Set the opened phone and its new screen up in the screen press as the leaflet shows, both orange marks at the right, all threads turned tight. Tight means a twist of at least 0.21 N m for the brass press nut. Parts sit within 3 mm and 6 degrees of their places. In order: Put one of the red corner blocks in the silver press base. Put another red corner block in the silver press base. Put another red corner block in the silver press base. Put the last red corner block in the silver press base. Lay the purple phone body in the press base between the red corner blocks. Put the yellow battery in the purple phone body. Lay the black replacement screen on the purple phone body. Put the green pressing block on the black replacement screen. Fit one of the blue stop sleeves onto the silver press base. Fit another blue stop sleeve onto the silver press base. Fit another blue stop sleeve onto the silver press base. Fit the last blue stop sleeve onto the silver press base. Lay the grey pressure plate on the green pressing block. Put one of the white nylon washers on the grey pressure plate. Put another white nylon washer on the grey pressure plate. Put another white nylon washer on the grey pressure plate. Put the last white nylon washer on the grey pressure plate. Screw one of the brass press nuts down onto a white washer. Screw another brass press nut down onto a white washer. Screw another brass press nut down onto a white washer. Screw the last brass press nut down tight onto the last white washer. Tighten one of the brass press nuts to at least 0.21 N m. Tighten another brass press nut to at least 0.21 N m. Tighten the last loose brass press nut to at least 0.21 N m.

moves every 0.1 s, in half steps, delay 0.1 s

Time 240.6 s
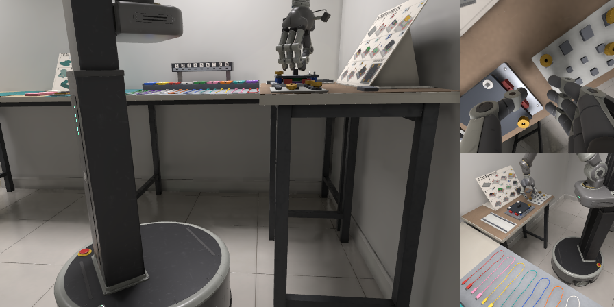C515 R556497525497600496438495422038t500468676i530529678m500529678r470529678e488359542

R531512446496424500500
R520520465498446500500
R509522482500470500500
R502514492
hold
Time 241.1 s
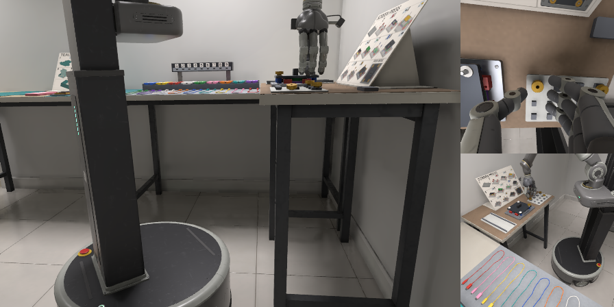C515 R562501514499600493494493400038t500468676i530529678m500529678r470529678e495361531

hold
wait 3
R500500500
hold
hold
R500514498498498500500
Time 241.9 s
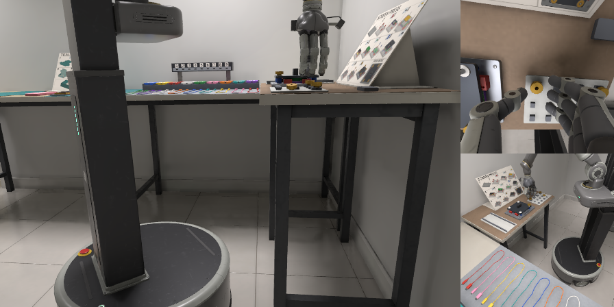C515 R562501513499600493494493400038t500468676i530529678m500529678r470529678e496361531

R500530498
R500534500
R500530500
R498518498
hold
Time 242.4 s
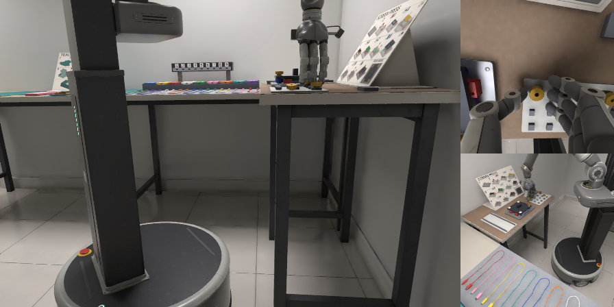C515 R562509513499600492495492400038t500468676i530529678m500529678r470529678e499365532

hold
hold
Rt500504500i500496500m500496500r500496500
Rt500508500i500493500m500493500r500493500
Rt500503500i500498500m500498500r500498500
Rt500502500i500498500m500497500r500498500
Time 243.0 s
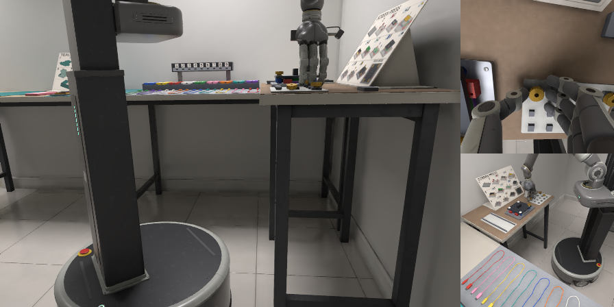C515 R562509513500600492495492400029t500473676i530525678m500525678r470525678e499365532

Ri500495500m500495500r500495500
Ri500495500r500495500
Ri500495500m500500499r500495500
Rt500504499i500500499m500498499r500500499
Rt500509498i500499499m500496499r500499499
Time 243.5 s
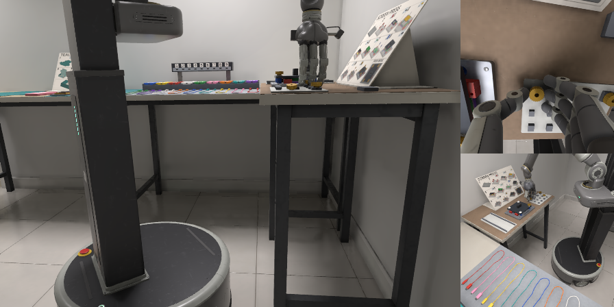C515 R562509513500600492495492400028t500472676i530520678m500524678r470520678e499365532

Rt500512496i500497498m500493498r500497498
R500496500i500497499m500492498r500497499
R500480500i500496499m500490497r500496499
R500458504500498500500i500498500m500489497r500498500
R495438516500480500500t500508498m500488497
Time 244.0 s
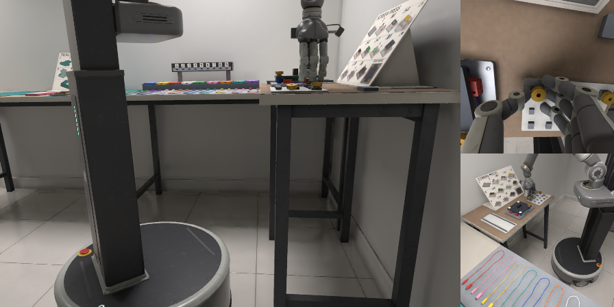C515 R562506513500600492495492400025t500477675i530517676m500525679r470517676e499364532

R490430531500456500500
R487450547500430500500
R482478561500410500500
R482494567500400500500i500499500m500487496r500499500e481480479
R482496569500398502500e487484477
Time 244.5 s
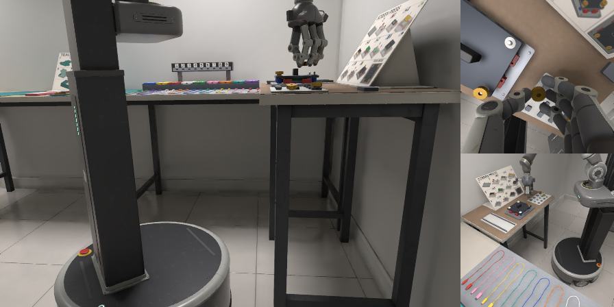C515 R559494525505600494553492416025t500477675i530516676m500526679r470516676e488354529

R482496567500400500500e491488481
R482496567500400500500e493490482
R480498569500400500500
R482498567500400500500
R482498567500398502500
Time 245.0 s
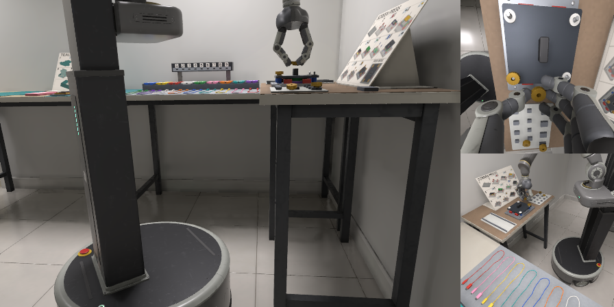C515 R554493544508600500600492498025t500477675i530515676m500526679r470515676e485351524

R482496567502398502500
R482496567502400500500
R484496567502400500500
R482498569500398500500
R482500567500400500500
